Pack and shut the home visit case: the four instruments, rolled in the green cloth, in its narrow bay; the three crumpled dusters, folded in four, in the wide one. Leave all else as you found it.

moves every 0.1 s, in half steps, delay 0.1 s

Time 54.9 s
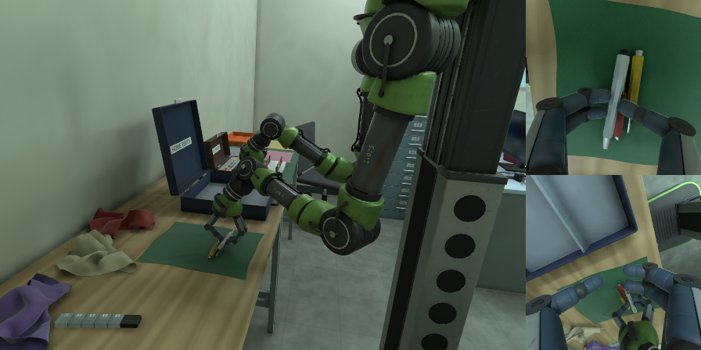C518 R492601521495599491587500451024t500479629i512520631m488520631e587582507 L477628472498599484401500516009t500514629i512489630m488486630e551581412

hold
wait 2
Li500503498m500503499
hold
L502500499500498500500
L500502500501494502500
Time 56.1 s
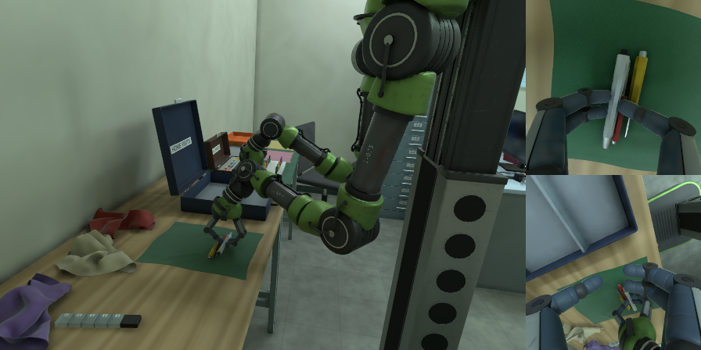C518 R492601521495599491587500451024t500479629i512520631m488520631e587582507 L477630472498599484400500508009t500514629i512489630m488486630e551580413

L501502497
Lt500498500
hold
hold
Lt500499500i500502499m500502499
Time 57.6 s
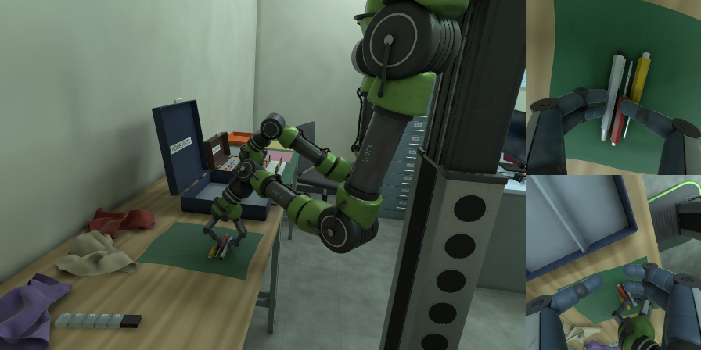C518 R492601520495599491587500451024t500479629i512520631m488520631e587582507 L477630472499599484400500505016t500517628i512485631m488483631e550580413

L501502497
hold
hold
hold
L501498497t500506502i500494500m500496500
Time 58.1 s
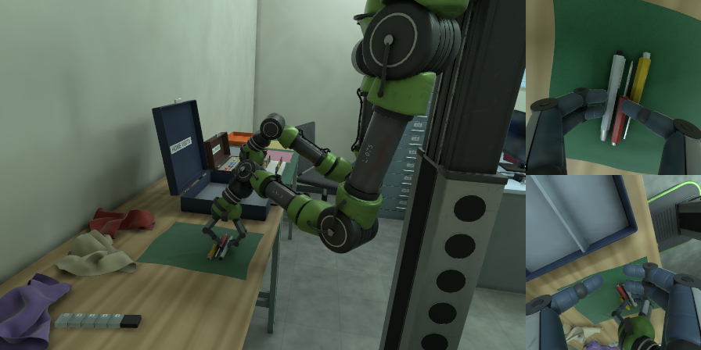C518 R492601521495599491587500451024t500479629i512520631m488520631e587582507 L477630472499599484400500505017t500518628i512485631m488483631e550580413

L501492497t500514502i500488500m500489500
L501482497t500516502i500488500
L501470496502498499500t500511500
L497462490502496499500t500501500
L492458482504490499500
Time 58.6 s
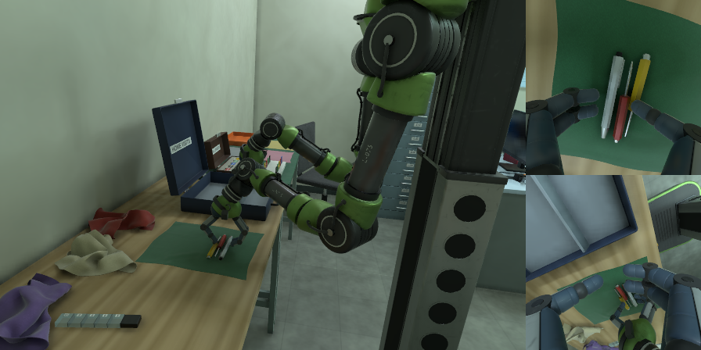C518 R492601521495599491587499451024t500479629i512520631m488520631e587582507 L477628472499599484400500505042t500533630i512473631m488473631e550580413

L483460468504484501500t500496500
L475466455504474501500
L465472442504466501500
L458478434504460501500
L454480428504456501500
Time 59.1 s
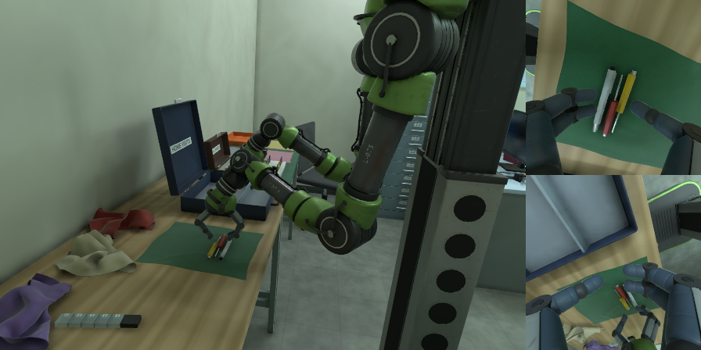C518 R492601521495599491587500451024t500479629i512520631m488520631e587582507 L473621465501599487400500492040t500529630i512472631m488472631e549580412

L454480427503456501500
L453480425503454501500
L451480425503454503500
L451480425503454503500
L453482425503456503500
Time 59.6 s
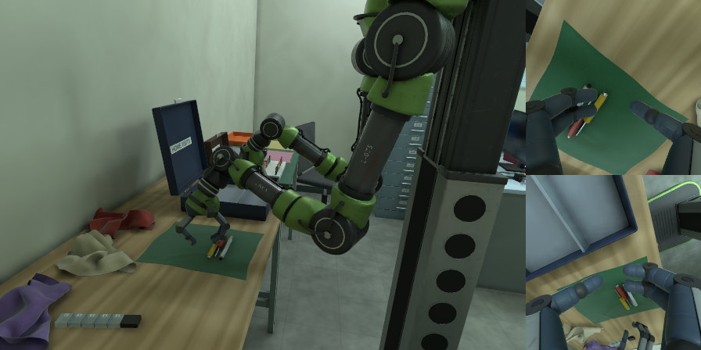C518 R492601520495599491587499451024t500479629i512520631m488520631e587582507 L463617451504600491407500462040t500529630i512472631m488472631e545580412

L453482425503456503500
L453482425503454503500
L451486425503454503500
L449492424503454503500
L444498421501456504500
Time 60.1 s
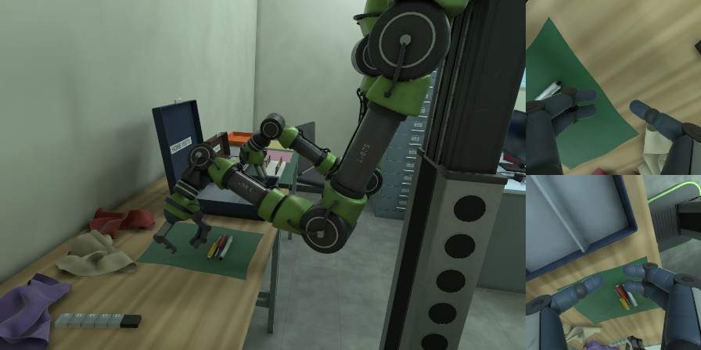C518 R492601520495599491587500451024t500479629i512520631m488520631e587582507 L454614436504600495424500435040t500529630i512472631m488472631e539578411

L443504419501456504500
L440510418501456504500
L440512416501454504500
L438514417501454504500
L438514417501454502500
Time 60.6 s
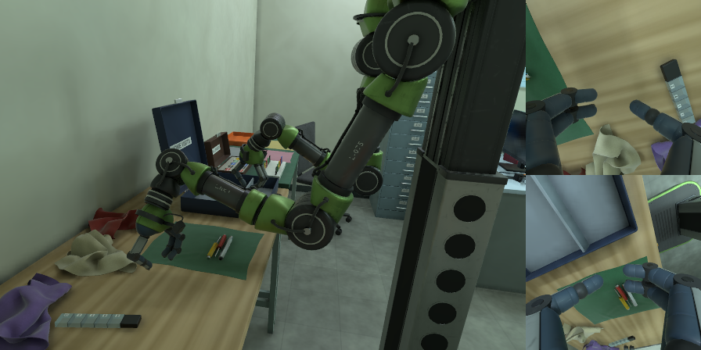C518 R492601520495599491587500451024t500479629i512520631m488520631e587582507 L441615420503600498448500415040t500529630i512472631m488472631e530576410

L439514419499454503500
L439514419499454504500
L440514418499456504500
L442518422499458504500
L449522430499462504500
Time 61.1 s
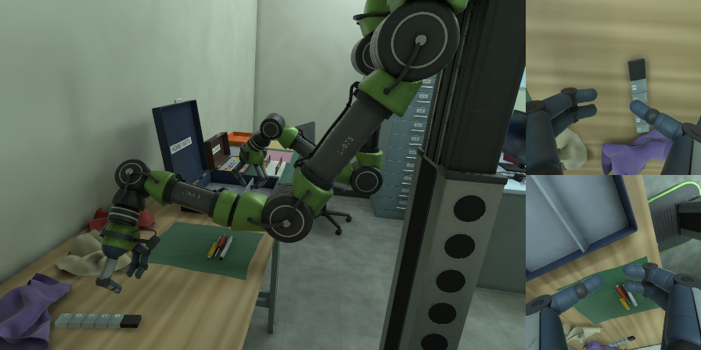C518 R492601520495599491587500451024t500479629i512520631m488520631e587582507 L428619404502600500478500402040t500529630i512472631m488472631e516570407

L457528444499468504500
L471528461501476502500
L483524478501484502500
L493514490
L499506496
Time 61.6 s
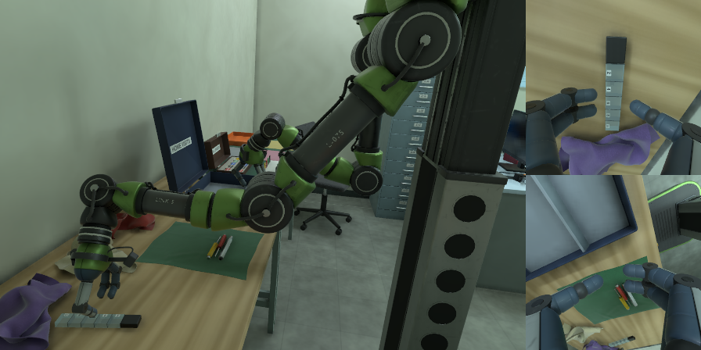C518 R492601520495599491587500451024t500479629i512520631m488520631e588582507 L420624393500600500499500400040t500529630i512472631m488472631e506563404

hold
hold
L502504499
L500512500
L500520500500498500500
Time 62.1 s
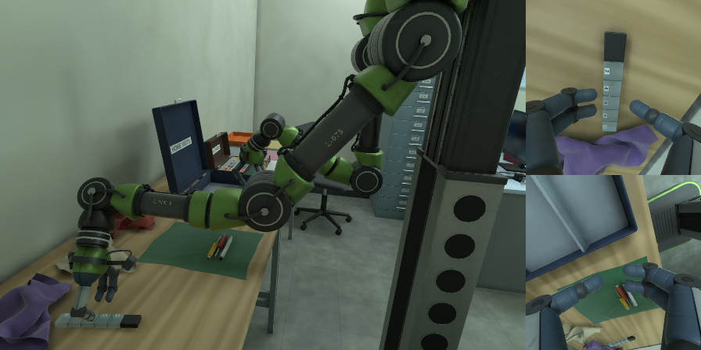C518 R492601520495599491587500451024t500479629i512520631m488520631e588582507 L419626392500600500501500400040t500529630i512472631m488472631e505563403

L501528502
L501530502500496500500
L501532502
L501528502500496500500
L500522500
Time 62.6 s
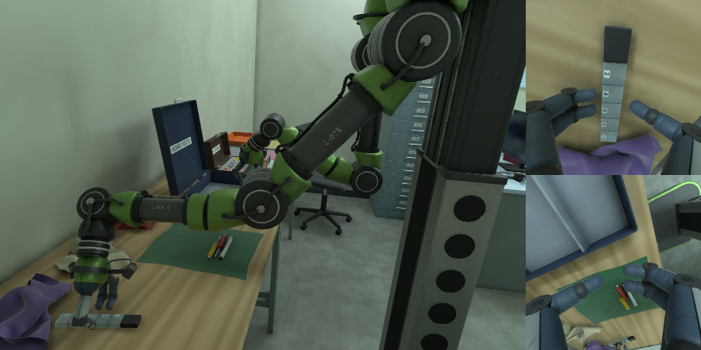C518 R492601520495599491587500451024t500479629i512520631m488520631e588582507 L419631393500600500503500400040t500529630i512472631m488472631e504562404

L500514500
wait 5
L503500501
hold
L503502501
hold
hold
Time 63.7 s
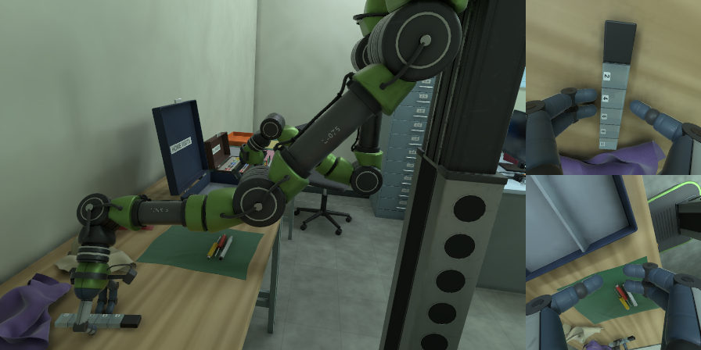C518 R492601520495599491587500451024t500479629i512520631m488520631e588582507 L419634393500600500503500400040t500529630i512472631m488472631e503561404

hold
Lt500495500i500505500m500505500
hold
Lt500495500i500505500m500505500
Lt500495500i500505500m500505500
Lt500495500i500505500m500505500
Lt500495500i500505500m500505500
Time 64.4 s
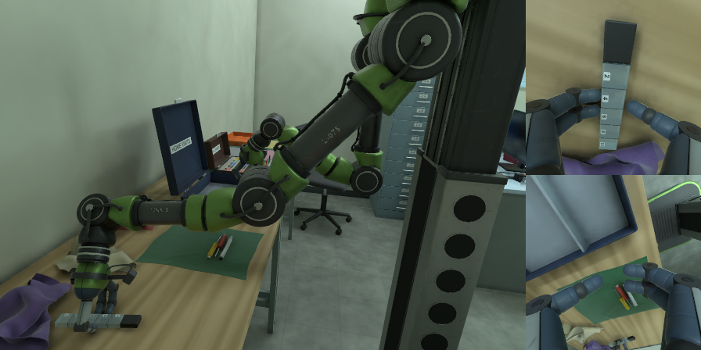C518 R492601520495599491587500451024t500479629i512520631m488520631e587582507 L419634393500600500503500400030t500524629i512477631m488477631e503561404

Lt500498500i500505500m500505500
Li500501499m500501499
Lt500497498i500502498m500502498
L502500499t500494497i500503498m500503498
hold
L502500499
Li500504498m500504498
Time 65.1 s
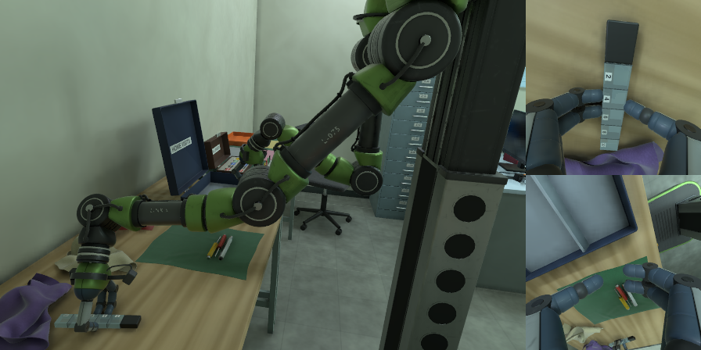C518 R492601520495599491587500451024t500479629i512520631m488520631e588582507 L419634393500600500503500400024t500521629i512480630m488480630e503561404

hold
hold
hold
L502502499
hold
L502500499
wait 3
L502498499
L503494501
L503490501
L503482501
L505474503500502500500
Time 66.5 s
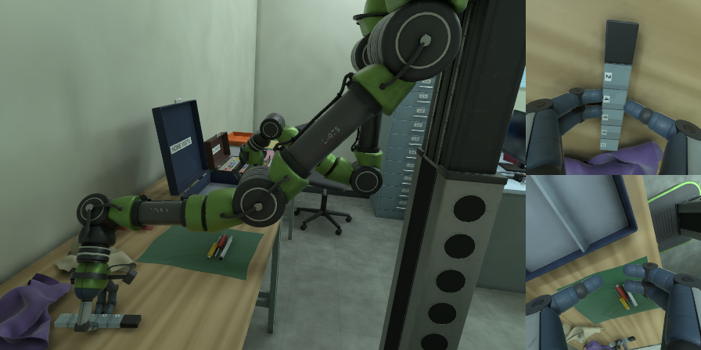C518 R492601520495599491587499451024t500479629i512520631m488520631e588582507 L419634393500600500504500400023t500521628i512480630m488480630e503561404

L508466506500506500500
L517456514500512500500
L524450524500518500500
L537448538500528500500
L544452551500536500500
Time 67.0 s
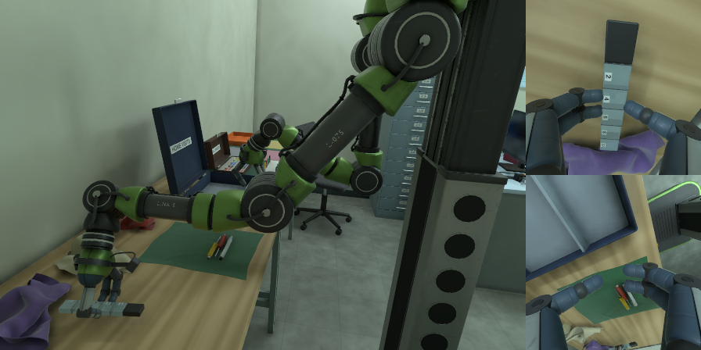C518 R492601520495599491587499451024t500479629i512520631m488520631e588582507 L421626395500600500497500400023t500521628i512480630m488480630e507564404

L549464562500542500500
L548478566500546500500
L550488570500546500500
L548494571500548500500
L548496571500548500500
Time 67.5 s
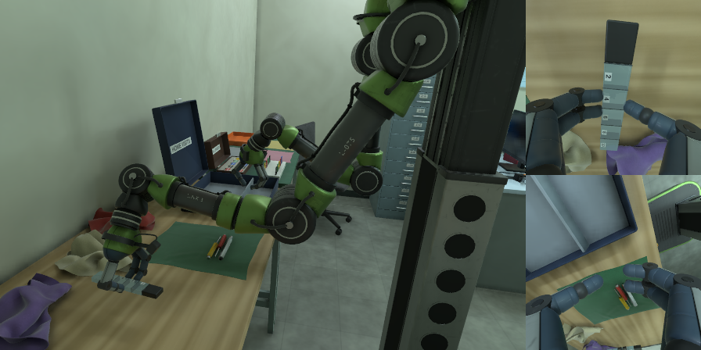C518 R492601520495599491587499451024t500479629i512520631m488520631e587582507 L430620408500600500467500405023t500521628i512480630m488480630e519571407

L548498571500548500500
L548498573500548500500
L548496571500546500500
L548496571500546500500
L548496571502546499500
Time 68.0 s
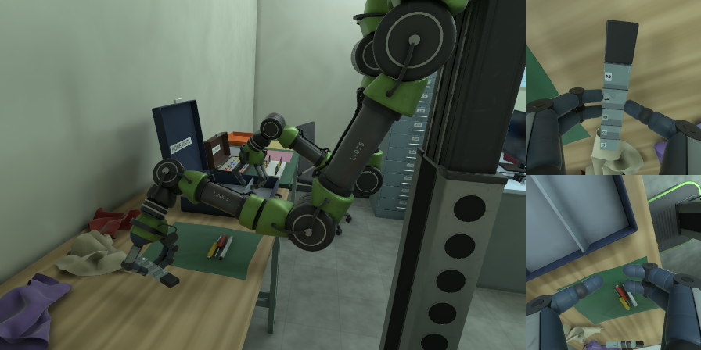C518 R492601520495599491587499451024t500479629i512520631m488520631e587582507 L439620422500600499438499421023t500521628i512480630m488480630e531576409

L548498571502548499500
L548498571502548499500
L548496571500548500500
L548496571500548500500
L548496571500548500500
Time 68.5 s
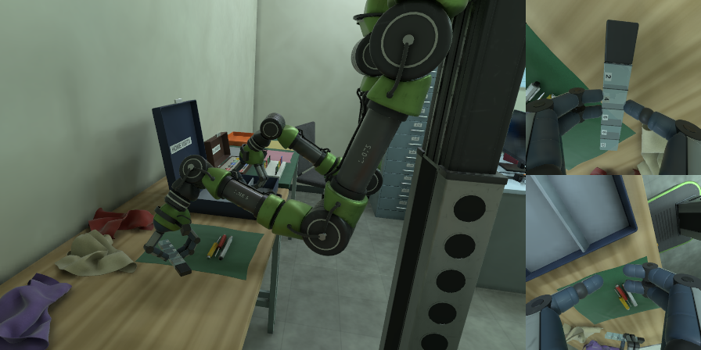C518 R492601520495599491587499451024t500479629i512520631m488520631e587582507 L449620437500600499416499446023t500521628i512480630m488480630e540579410

L548498571502548499500
L548498571502548499500
L548496571502546499500
L548496571500546500500
L548496571500546500500
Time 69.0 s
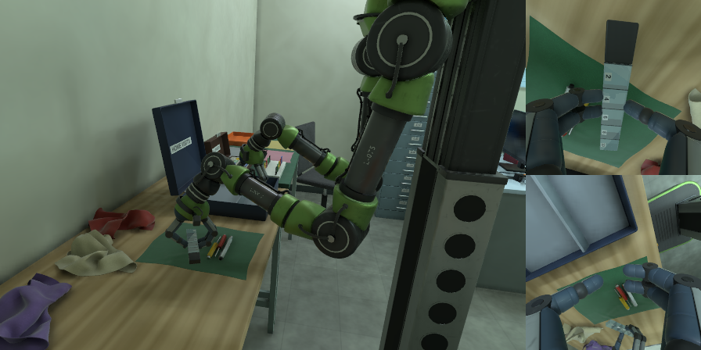C518 R492601520495599491587499451024t500479629i512520631m488520631e587582507 L458619451500600499403500477023t500521628i512480630m488480630e546580409

L548502573500546500500
L547506575502544499500
L546514573502540499500
L543524568502534499500
L535530556502524499500
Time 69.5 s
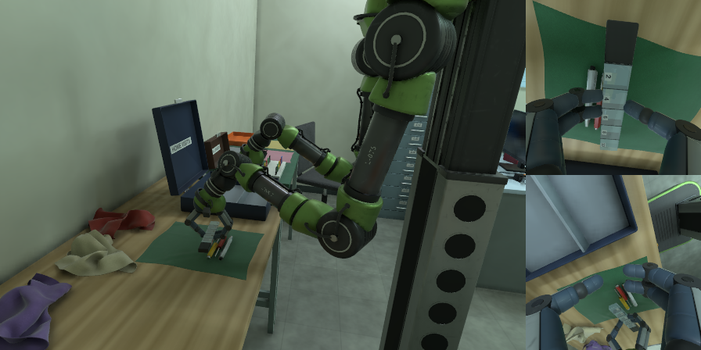C518 R492601520495599491587499451024t500479629i512520631m488520631e587582507 L467621466500600499400500507023t500521628i512480630m488480630e549581410

L526534542502516499500
L517530526
L508526512
L503518503
L502512499
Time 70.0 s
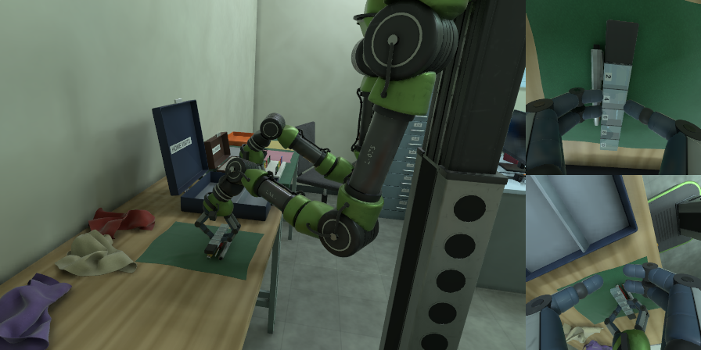C518 R492601521495599491587499451024t500479629i512520631m488520631e587582507 L471627474500600500401500517023t500521628i512480630m488480630e550581411

hold
hold
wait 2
L502502499
L500504500
L500506500
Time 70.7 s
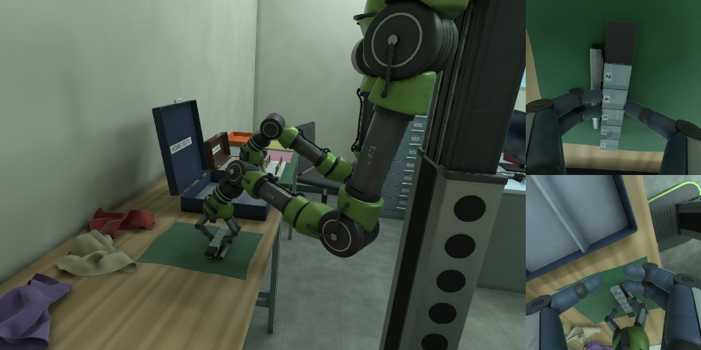C518 R492601521495599491587499451024t500479629i512520631m488520631e587582507 L472628474500600500401500516023t500521628i512480630m488480630e551581411

L500506500
L501506497
L501506497
L501506497
L502506499
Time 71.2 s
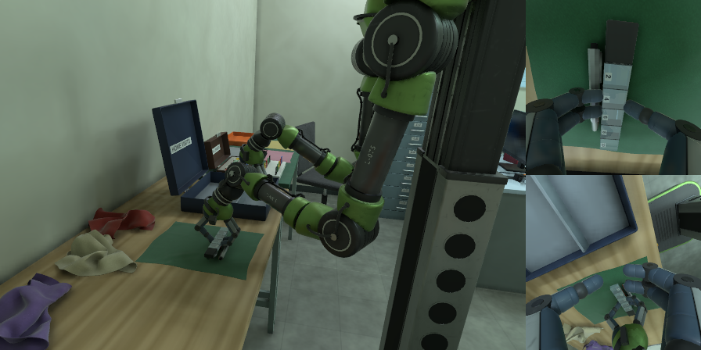C518 R492601521495599491587499451024t500479629i512520631m488520631e587582507 L471630474500600500401500517023t500521628i512480630m488480630e551581411

L502508499
L502506499
L502498499
hold
hold
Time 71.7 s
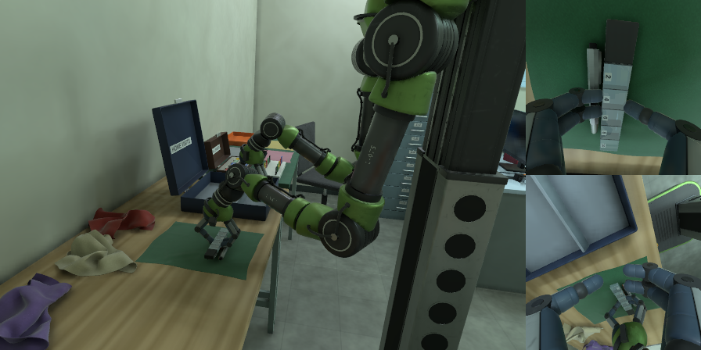C518 R492601520495599491587500451024t500479629i512520631m488520631e587582507 L471631474500600500401500516023t500521628i512480630m488480630e551581411

hold
hold
hold
Lt500496499i500504499m500504499
Lt500498500i500502500m500502500
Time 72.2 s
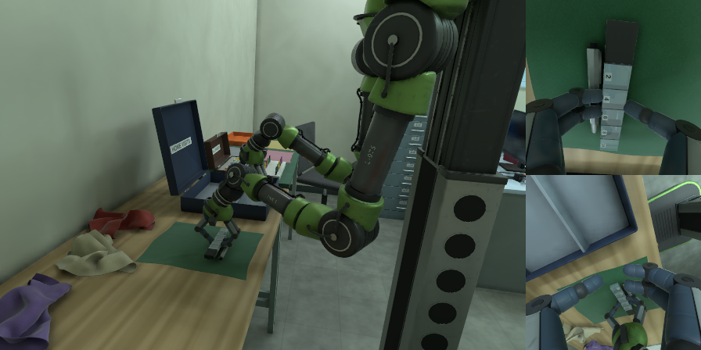C518 R492601520495599491587499451024t500479629i512520631m488520631e587582507 L471631474500600500401500516023t500521628i512480630m488480630e551581411

Lt500500499i500499500m500499500
Lt500501500i500498500m500498500
Lt500503500i500497500m500497500
Lt500504500i500497500m500497500
Lt500503500
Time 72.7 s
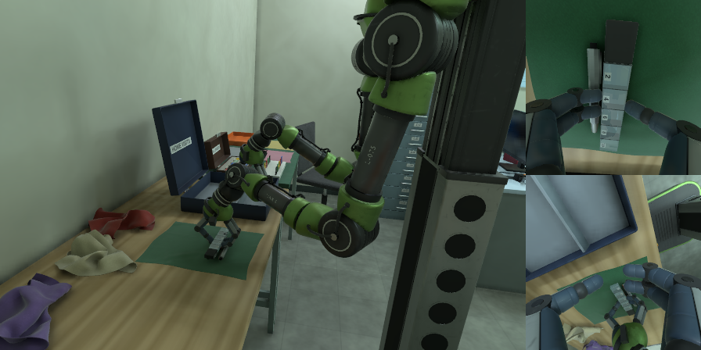C518 R492601520495599491587499451024t500479629i512520631m488520631e587582507 L471631474500600500401500516027t500523629i512478630m488478630e551581411

Li500498500m500498500
Li500498500m500498500
Lt500501501
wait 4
L501496497
L501490497
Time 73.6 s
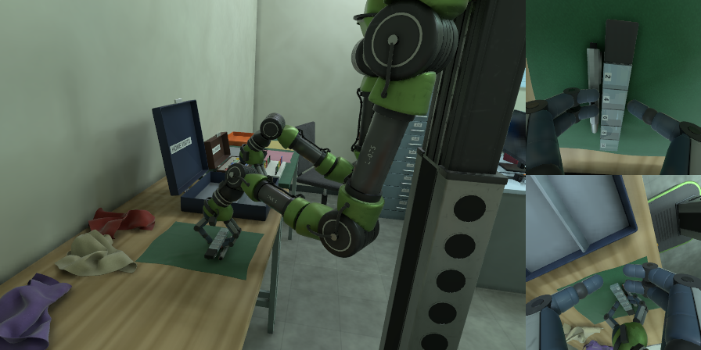C518 R492601521495599491587499451024t500479629i512520631m488520631e587582507 L471631474500600500401500516034t500526630i512475630m488475630e551581411

L501482497
L501474497
L502464493500502500500
L503456489
L509452474
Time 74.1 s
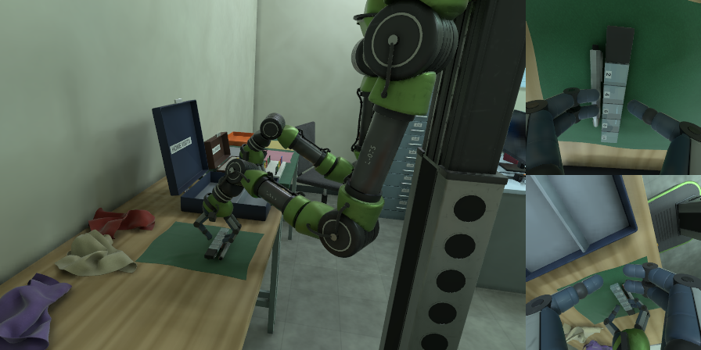C518 R492601521495599491587499451024t500479629i512520631m488520631e587582507 L471626473500600500401500517034t500526630i512475630m488475630e550581410

L513450460502500499500
L520448439504500499500
L524446425506500500500
L526448418506500500500
L526454423
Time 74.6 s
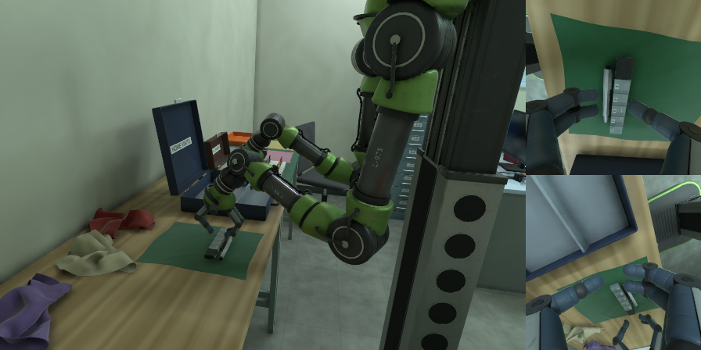C518 R492601521495599491587499451024t500479629i512520631m488520631e587582507 L474616463500600503402500517034t500526630i512475630m488475630e555581406

L520464439504500499500
L514474458
L509486476
hold
L503498497
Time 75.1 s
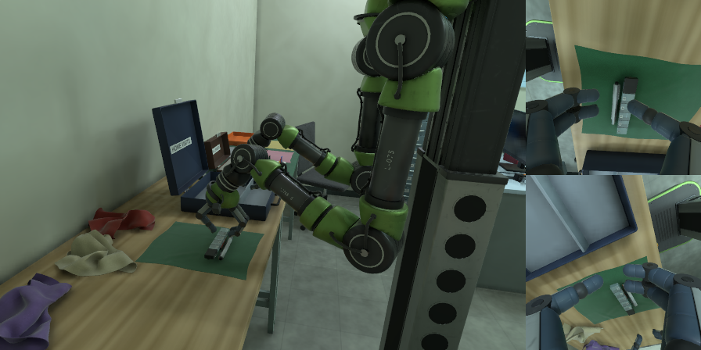C518 R492601520495599491587499451024t500479629i512520631m488520631e587582507 L477610453500600505401500517034t500526630i512475630m488475630e561582400

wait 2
Lt500502502i500498502m500498502
Lt500513511i500488511m500488511
Lt500530517i500470517m500470517
Lt500541514i500463515m500463515
Lt500535506i500467507m500467507
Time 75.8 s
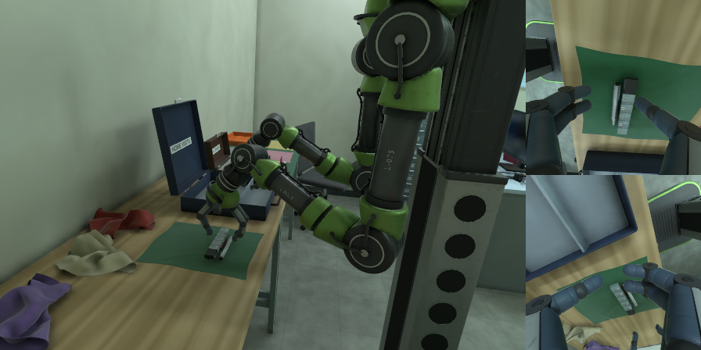C518 R492601520495599491587500451024t500479629i512520631m488520631e587582507 L478610453501600505401500517086t500553646i512449647m488449647e561582400

Lt500521500
Lt500510498i500488498m500488498
hold
Lt500502500i500496499m500496499
Rt500497503i500502502m500502502
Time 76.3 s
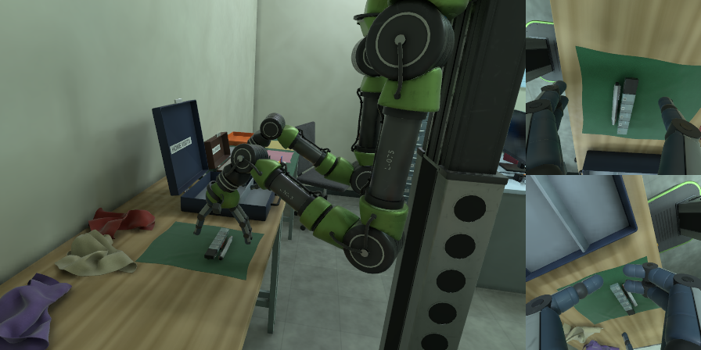C518 R492601520495599491587500451024t500479629i512520631m488520631e587582507 L478610453501600505401500517126t500575645i512427647m488426647e561582400

Rt500486512i500513511m500513511
Rt500467518i500533517m500533517
Rt500455514i500542515m500542515
Rt500461506i500538507m500537507
Ri500522500m500522500
Rt500489498i500513498m500513498
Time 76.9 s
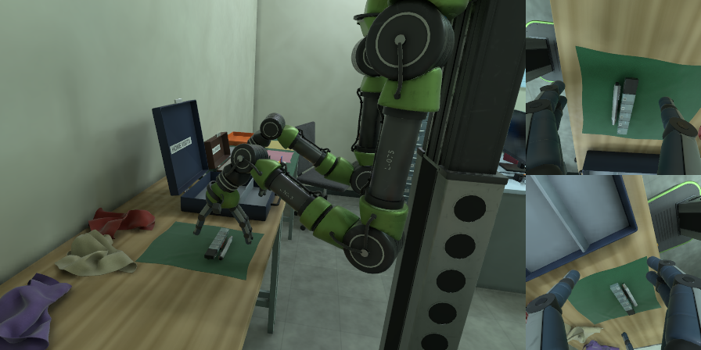C518 R492601520495599491587500451108t500436648i512561649m488561649e587582507 L478610453501600505401500517126t500575646i512426646m488426647e561582400

hold
hold
R503500497t500508500i500492500m500492500 Lt500491500i500509500m500509500
R502500493500498500500t500512500i500488500m500489500 L504500499t500488500i500512500m500512500
R503502484500496500500m500489500 L508502498i500512500m500511500
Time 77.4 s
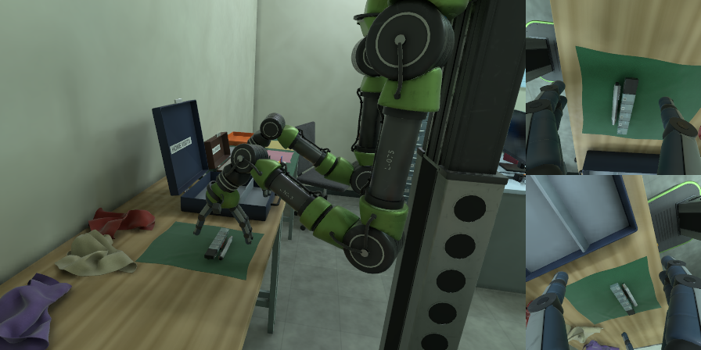C518 R492601520495599491587499451123t500429646i512569647m488569648e587582507 L477610453501600505401500517123t500571646i512430647m488430647e561582400

R503504478500492500500t500510499i500491499m500491499 L510504499t500490499i500511499m500511499
R504506472502490499500t500510499i500490499m500490499 L514504498t500489500i500511500m500511500
R504508467502488499500t500511500i500489500m500490500 L516506497t500489500i500512500m500511500
R504508465502488499500t500512500i500489500m500489500 L516506497t500489500i500512500m500512500
R505510463500488500500t500512500i500488500m500488500 L516506499t500489500i500512500m500512500
